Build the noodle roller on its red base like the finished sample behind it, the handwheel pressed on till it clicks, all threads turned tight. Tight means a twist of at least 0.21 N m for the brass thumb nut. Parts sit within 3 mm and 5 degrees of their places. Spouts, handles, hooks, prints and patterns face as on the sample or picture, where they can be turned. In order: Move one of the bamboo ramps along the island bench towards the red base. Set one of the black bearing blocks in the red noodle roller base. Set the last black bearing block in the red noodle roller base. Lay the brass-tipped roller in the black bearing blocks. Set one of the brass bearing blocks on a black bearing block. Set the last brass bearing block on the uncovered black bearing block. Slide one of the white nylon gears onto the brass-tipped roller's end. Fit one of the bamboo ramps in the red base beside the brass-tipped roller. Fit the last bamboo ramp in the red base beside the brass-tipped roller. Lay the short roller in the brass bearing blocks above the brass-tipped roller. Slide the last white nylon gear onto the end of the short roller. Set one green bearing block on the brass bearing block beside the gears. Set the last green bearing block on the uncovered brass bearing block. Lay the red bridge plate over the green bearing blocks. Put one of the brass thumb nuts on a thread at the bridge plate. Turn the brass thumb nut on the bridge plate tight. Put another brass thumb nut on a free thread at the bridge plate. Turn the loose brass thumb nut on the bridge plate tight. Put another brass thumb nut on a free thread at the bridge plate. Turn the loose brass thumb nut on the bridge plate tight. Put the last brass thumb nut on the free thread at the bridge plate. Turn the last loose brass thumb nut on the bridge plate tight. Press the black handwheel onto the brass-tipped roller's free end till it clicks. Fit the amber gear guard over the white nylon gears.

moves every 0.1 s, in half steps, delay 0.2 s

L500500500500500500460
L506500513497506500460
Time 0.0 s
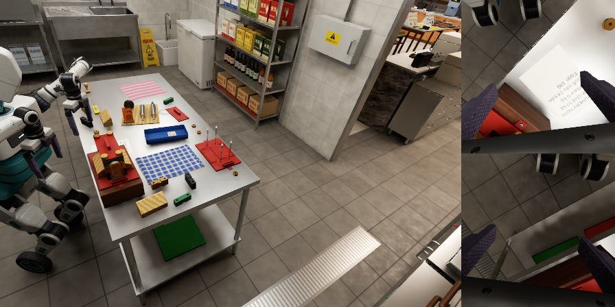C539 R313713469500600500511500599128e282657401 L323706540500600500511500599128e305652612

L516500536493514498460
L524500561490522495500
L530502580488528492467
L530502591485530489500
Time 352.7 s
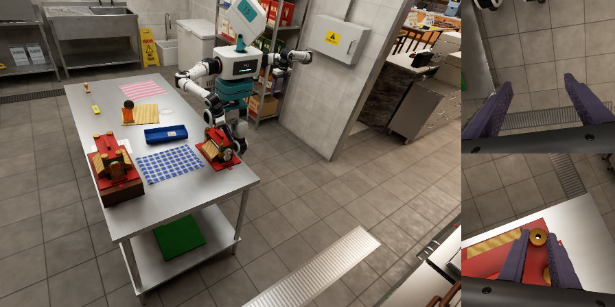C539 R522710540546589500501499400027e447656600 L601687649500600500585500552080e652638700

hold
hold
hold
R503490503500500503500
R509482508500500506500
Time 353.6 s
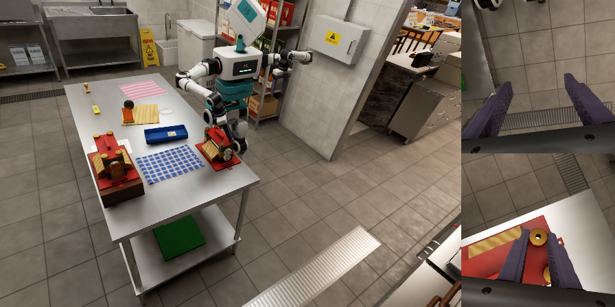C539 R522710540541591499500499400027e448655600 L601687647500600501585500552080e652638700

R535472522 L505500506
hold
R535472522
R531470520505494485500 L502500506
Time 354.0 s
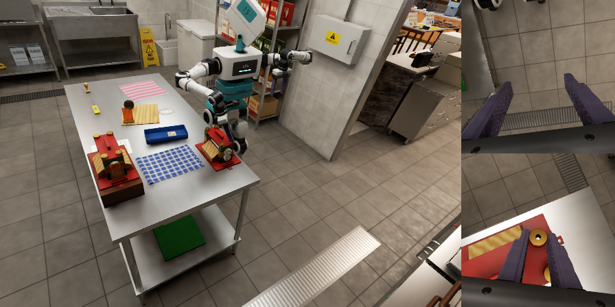C539 R522710540540592498499498400027e448654600 L601687647500600501585500552080e652638700

R531466520507492481500
R528470520505492482500 L502500506
R514494519505494490482
R501504502503498495500
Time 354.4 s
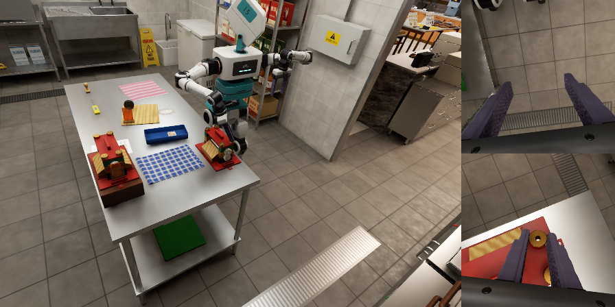C539 R526706542547588501503500400017e448655600 L601687648500600500585500552080e652638700

R495504497 L496500495
hold
hold
R503498500 L501500502
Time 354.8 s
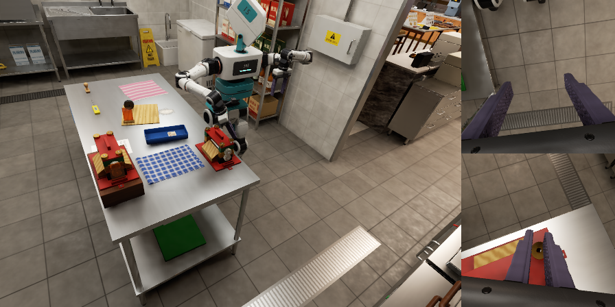C539 R526707543549587503504502400000e448655600 L601687648500600500585500552080e652638700

hold
hold
R500500500500500500540
R500500500500500500540
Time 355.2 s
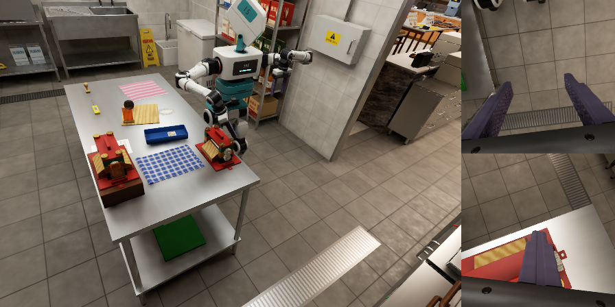C539 R526706543549587503504502400000e448655600 L601687648500600500585500552080e652638700

R500500500500500500540
R500500500500500500540
R500500500500500500525
hold
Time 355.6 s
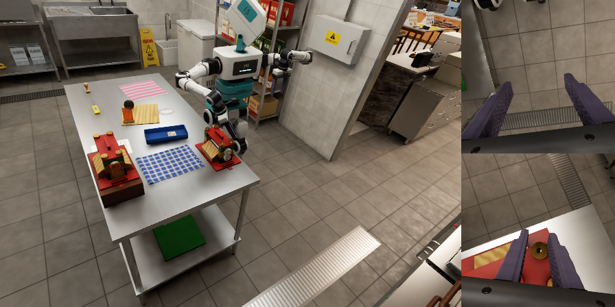C539 R526706543549587503504502400048e448655600 L601687648500600500585500552080e652638700

hold
hold
R498488501491488508500
R494476502483474517500
R494480502476462524500
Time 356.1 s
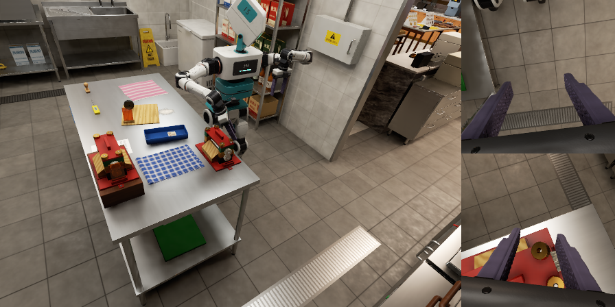C539 R526706543547588503507499400055e448655600 L601687648500600500585500552080e652638700

R493492504470454529500
R491500502468452531500
R493502501468452531500
R491506502468452531500
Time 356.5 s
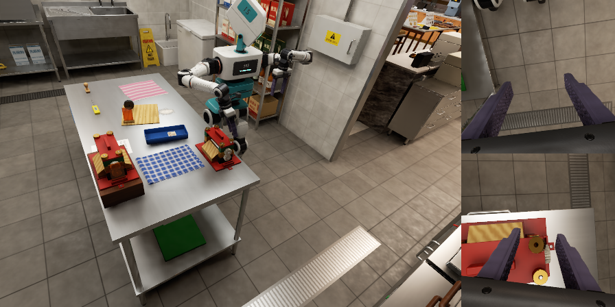C539 R524703543528596495541483410055e452651599 L601687648500600500585500552080e652638700

R492506499468452531491
R493508498468452531500
R494508500468452531500
R494508500468452528500
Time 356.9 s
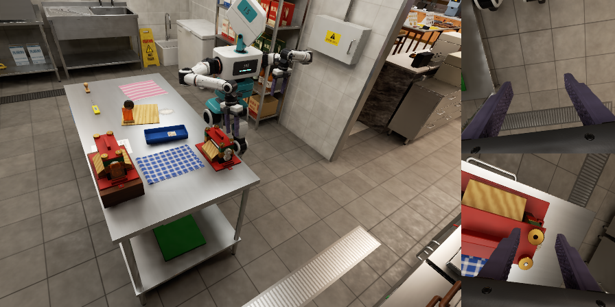C539 R522704543510597478575478437055e453649598 L601687648500600500585500552080e652638700

R496508498470454529500e487494506
R497508497474462525500e493494504
R499506498482470519500
R499502498489484509500
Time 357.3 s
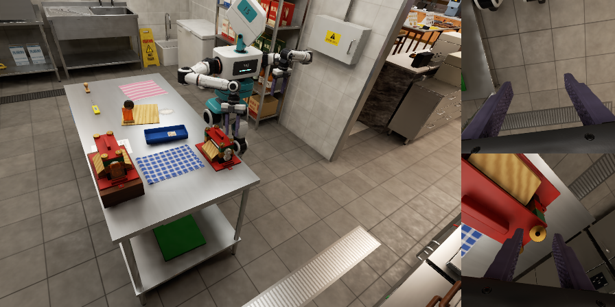C539 R522706543501591458595485471046e451648599 L601687648500600500585500552080e652638700

R500500500
hold
hold
R500510497504500499496
R500520494506500498500
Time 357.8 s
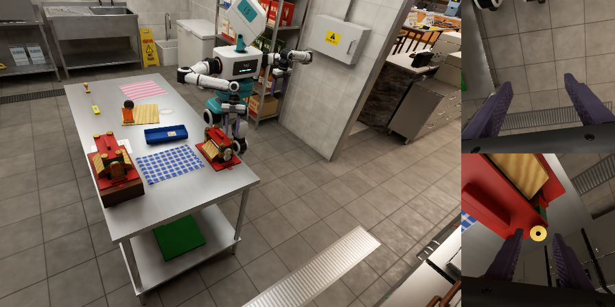C539 R522706543501588453597488479046e450648600 L601687648500600500585500552080e652638700

R501520492504500499500
R502518493
R500516494
R499514493
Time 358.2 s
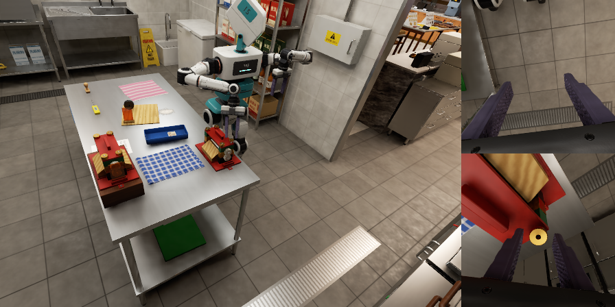C539 R522710541501590456597488479042e451650599 L601687648500600500585500552080e652638700

hold
hold
R500500500502500499460
R500500500502500499460
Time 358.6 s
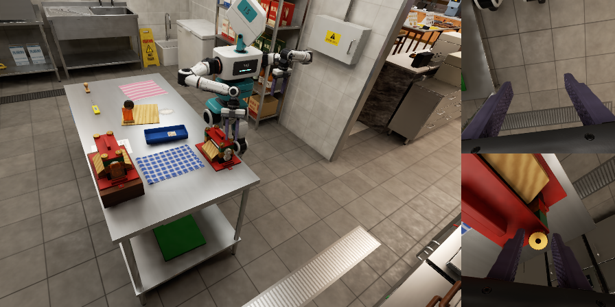C539 R522712540501590456597488478042e451650599 L601687648500600500585500552080e652638700

R500500500500500500460
hold
hold
R500500500500500500471
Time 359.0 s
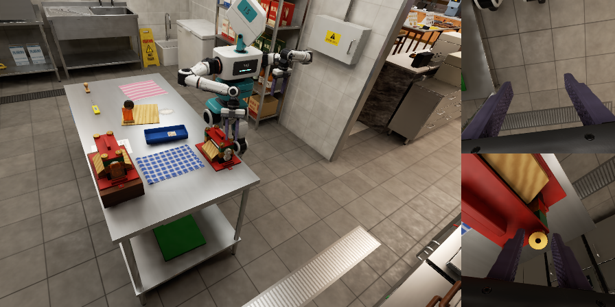C539 R522712540502590457597488478036e451650599 L601687648500600500585500552080e652638700

hold
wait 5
R500496500504500499500
R501492502508500501500
R501488502514500501500
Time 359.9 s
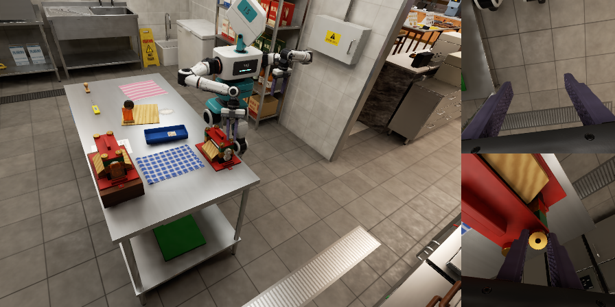C539 R522712540502591458597488478029e451650599 L601687648500600500585500552080e652638700

R499488498523500501500
R498486491534500502500
R497484484542500503500
R496486480541500501500
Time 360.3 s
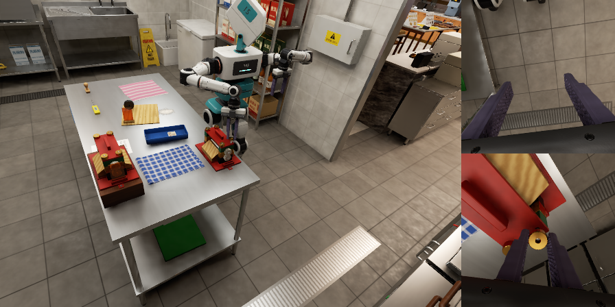C539 R521710540501597475597493477029e457649597 L601687648500600500585500552080e652638700

R494492478533500501500
R495496486518500500500
hold
hold
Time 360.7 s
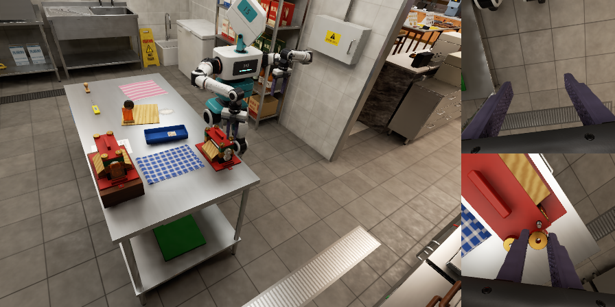C539 R521708536501600500597500476029e473648594 L601687648500600500585500552080e652638700

hold
hold
hold
hold
R499500498
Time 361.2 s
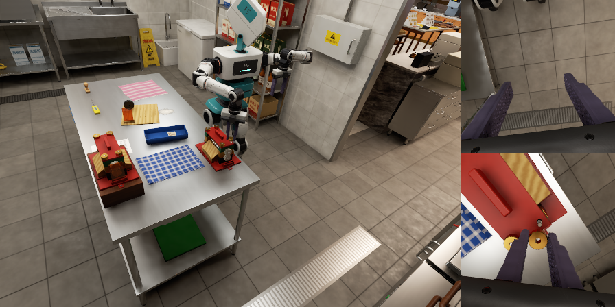C539 R521707536500600500597500476029e472648594 L601687648500600500585500552080e652638700

hold
R500502500
hold
hold
R503500513501500502500
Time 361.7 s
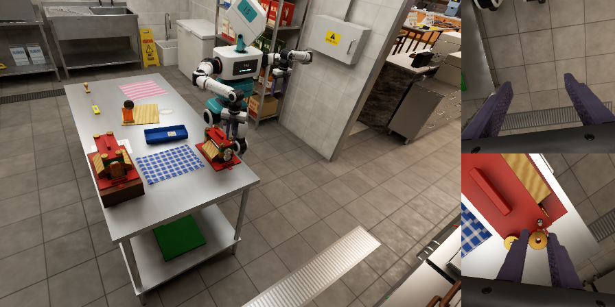C539 R521708536500600500597499476029e473648594 L601687648500600500585500552080e652638700

R507502523
R506506522
R503510513
R502508506
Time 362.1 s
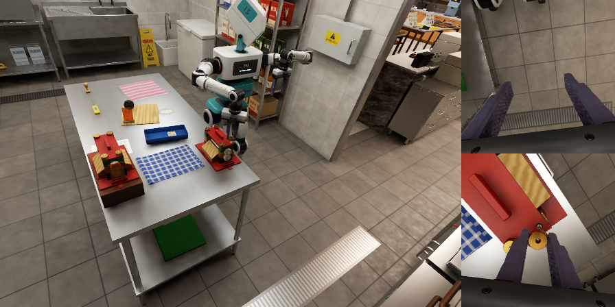C539 R521708539500600500597500476029e470648594 L601687648500600500585500552080e652638700

hold
R501500502
hold
hold
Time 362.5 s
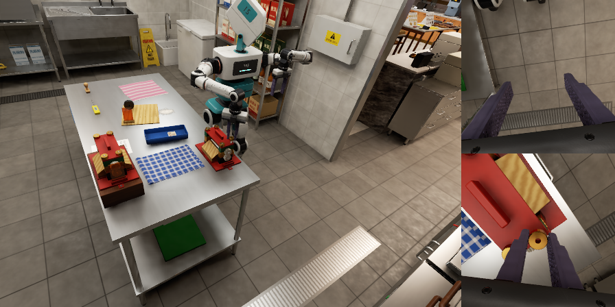C539 R522710540500600500597500476029e470649594 L601687648500600500585500552080e652638700

R499504498
R499510498
R500512500
R500510500
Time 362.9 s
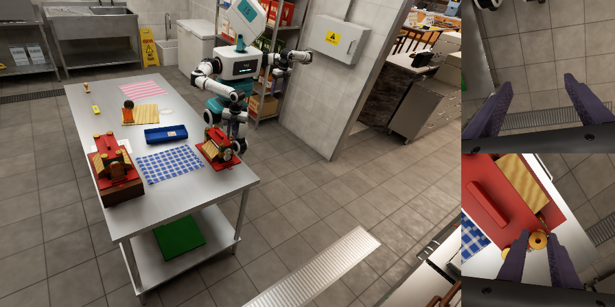C539 R522710540500600500597500476029e470649594 L601687648500600500585500552080e652638700

R500510500
R500510500
R500510500
R500510500
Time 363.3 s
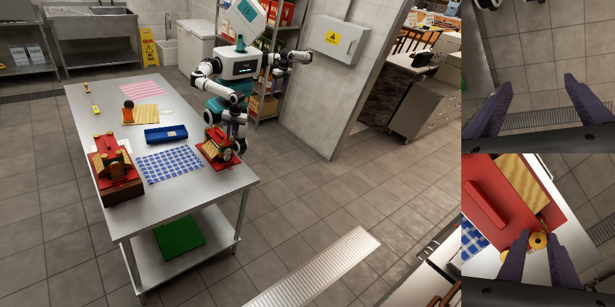C539 R522713540500600500597500476029e470650594 L601687648500600500585500552080e652638700

hold
R500504500
hold
hold
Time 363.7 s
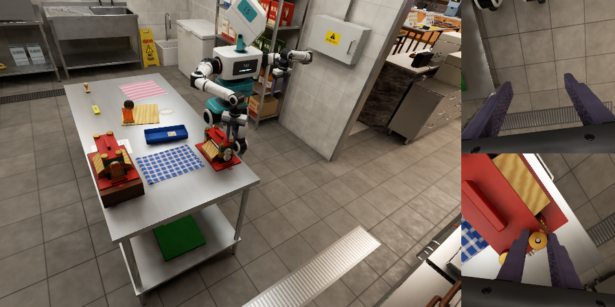C539 R522714540500600500597500476029e470651594 L601687648500600500585500552080e652638700

R500500500
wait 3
R500502500500550500506
R500504500500598500500
R500504500500614500500
R500504500500616500500
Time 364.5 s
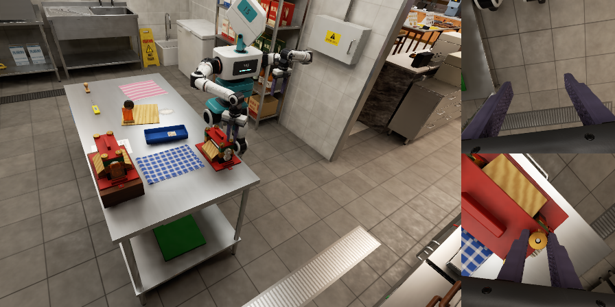C539 R522714540500600500588500452028e470651594 L601687648500600500585500552080e652638700

R500504500500618500500
R498504501500618500510
R498504501501616502504
R500502500498608501500e504490499
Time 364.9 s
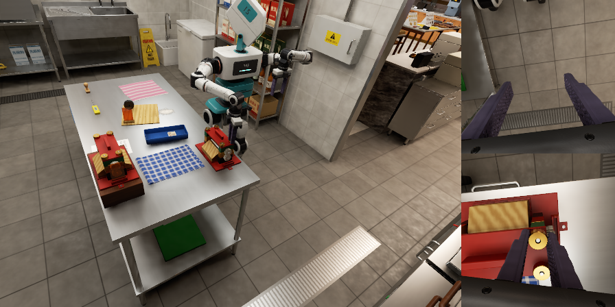C539 R522714540500600500507500400038e470651594 L601687648500600500585500552080e652638700

R503500500498568501500
hold
hold
hold
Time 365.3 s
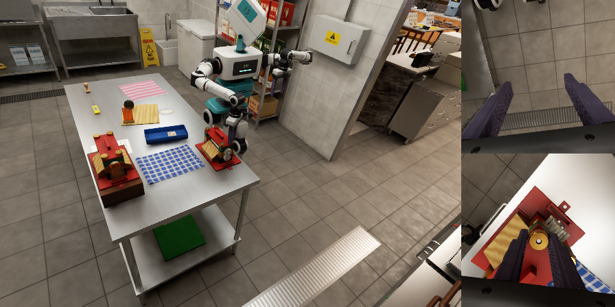C539 R522715540499600500456500410032e470650594 L601687648500600500585500552080e652638700

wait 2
R514500488500502500500
R528500478
R526502490500502500500
R511502509
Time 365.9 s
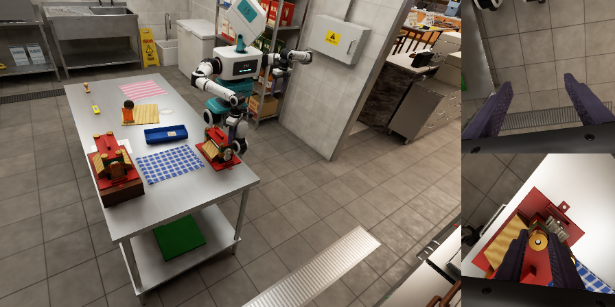C539 R524715538499600500456500410032e475650593 L601687648500600500585500552080e652638700

R480500523499502498500
R459498529
R451498530503502500500
R462498520503502500500
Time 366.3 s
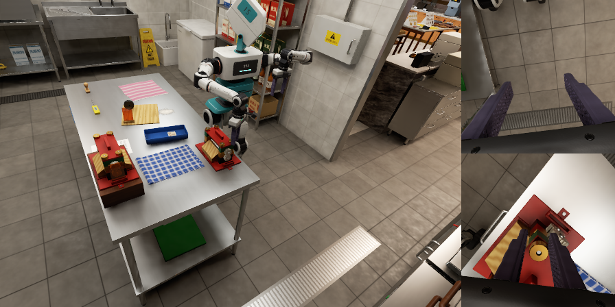C539 R523715539500600499454499411033e468650594 L601688648500600500585500552080e652638700

R489498496
R516500475501504502500
R539502471
R547502472
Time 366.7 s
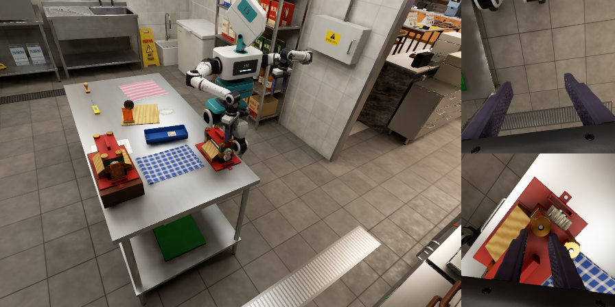C539 R517715542500600500454500411032e464650595 L601687648500600500585500552080e652638700

R535502485497504500500
R514502507
R483498523
R460498530500502500500
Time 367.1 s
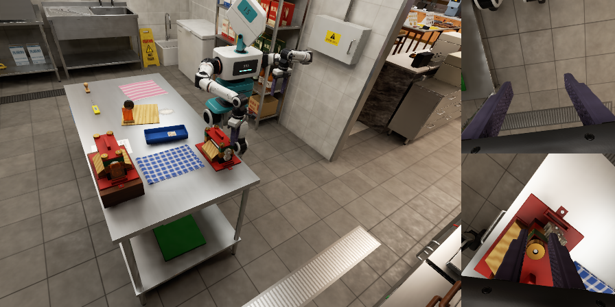C539 R526715538499600501451500413032e475650593 L601687648500600500585500552080e652638700

R454498533
R462498523503502500500
R487498498503504500500
R516500475
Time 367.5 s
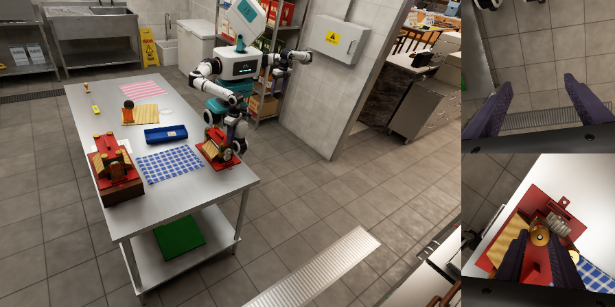C539 R518715542500600500450499413032e464650595 L601687648500600500585500552080e652638700

R537502470
R547502469498502501500
R535502485497504500500
R514502504
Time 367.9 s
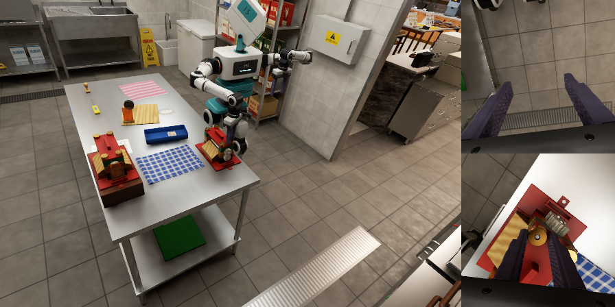C539 R523715539499600502449501414032e475651593 L601687648500600500585500552080e652638700

R483500523499502498500
R461498534500502500500
R455498537503502500500
R465498523503502500500
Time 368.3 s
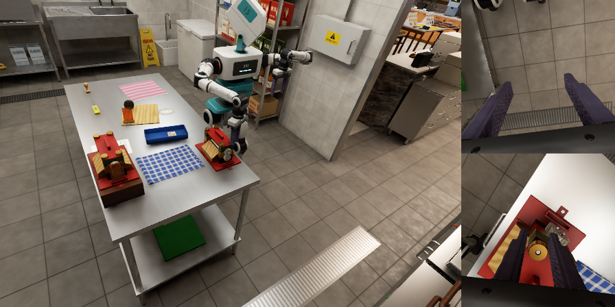C539 R523715540500600500447499415032e468650594 L601688648500600500585500552080e652638700

R487498498
R513500475501502502500
R536504468501504502500
R546502467
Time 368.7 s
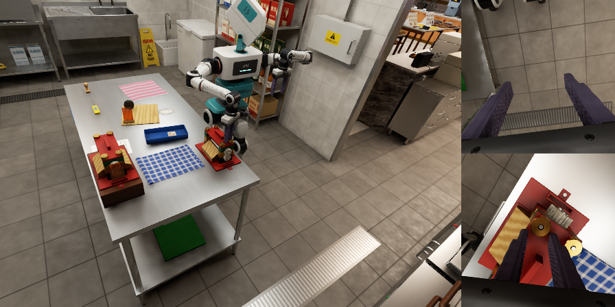C539 R518715542500600500446500416032e467651594 L601687648500600500585500552080e652638700

R535502482497502500500
R515502502499502498500
R486500523499504498500
R462498536
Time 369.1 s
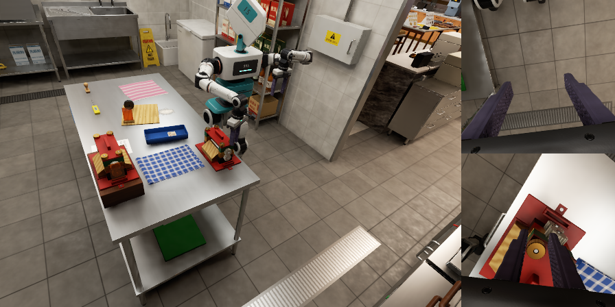C539 R526715538499600501444500417032e476651593 L601687648500600500585500552080e652638700

R457498536
R466498525503502500500
R489498499
R513500475
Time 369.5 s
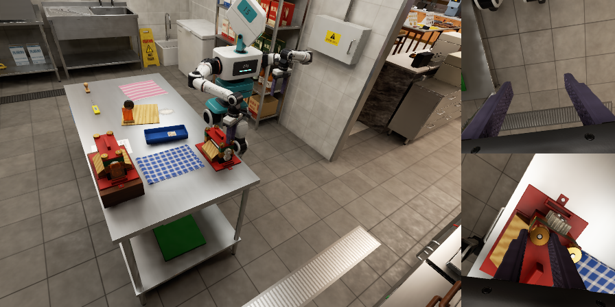C539 R518715543500600499443499418032e463651595 L601687648500600500585500552080e652638700

R535502467501502502500
R545502466498504501500
R534502481497504500500
R514502504e504494499
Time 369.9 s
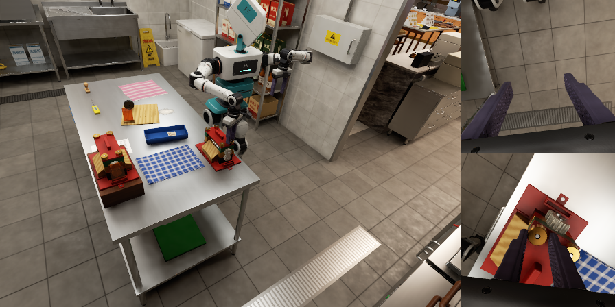C539 R523715539499600501442500419032e475651593 L601687648500600500585500552080e652638700

R487500525500502500500e463492506
R468498536e443494508
R475500532502502499500
hold
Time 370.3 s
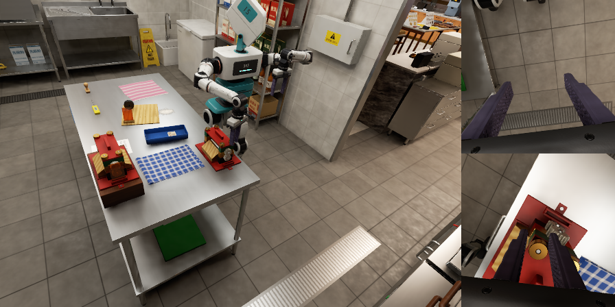C539 R523715539499600500440499420033e469650594 L601687648500600500585500552080e652638700

hold
hold
R491498514
R476498516503500500500
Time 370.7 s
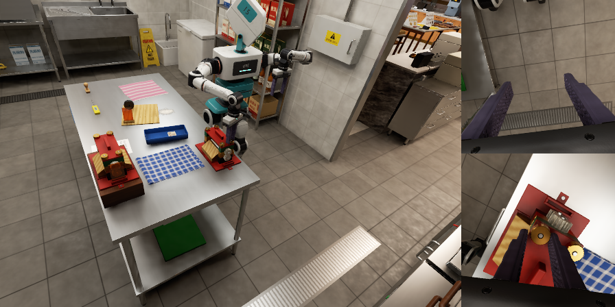C539 R520715542499600499439499421033e467650594 L601687648500600500585500552080e652638700

R489500499
R511500477500502500500
R533502465
R543502464500502500500
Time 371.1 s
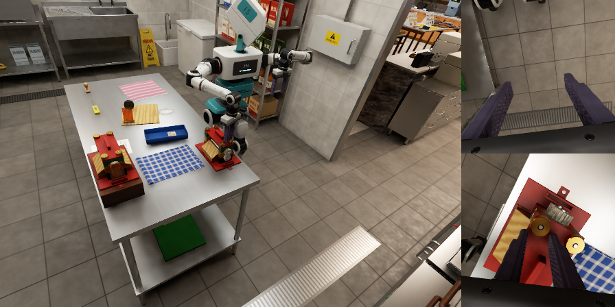C539 R518715542499600500439500421032e467650594 L601687648500600500585500552080e652638700

R532502479497504500500
R515500502
R488498526500502500500
R465498539500502500500
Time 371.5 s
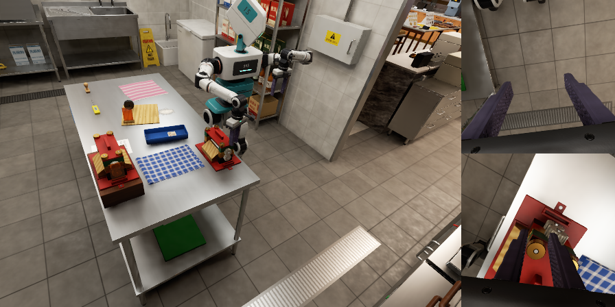C539 R526716537499600501437500422032e475650593 L601687648500600500585500552080e652638700

R462498542502502499500
R467498529503502500500
R489498502503502500500
R510500475
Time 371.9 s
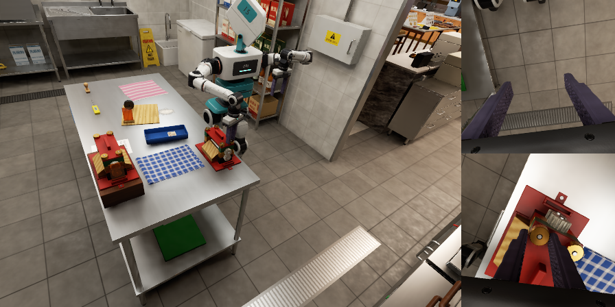C539 R519716542500600499436499423032e465650595 L601687648500600500585500552080e652638700

R532502464503502500500
R541502461500504500500
R532502479497504500500
R515502502
